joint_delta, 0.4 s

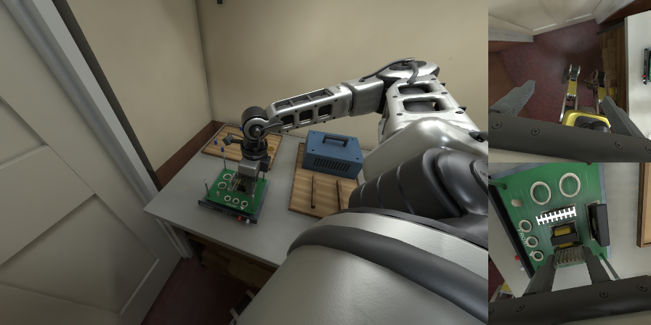R joints 109 75 -123 126 -95 75 24, 334 -303 57, 0 0 -100, 45 -89 0, 45. L joints 155 50 -111 116 -41 101 -117, 282 192 366, 0 0 -100, 0 -100 0, 110. Torso joints 348. Base. Head -42 42. Camera 102 -57 448, 55 -50 -67, -67 -74 0

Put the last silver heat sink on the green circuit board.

R499500501500500500501515
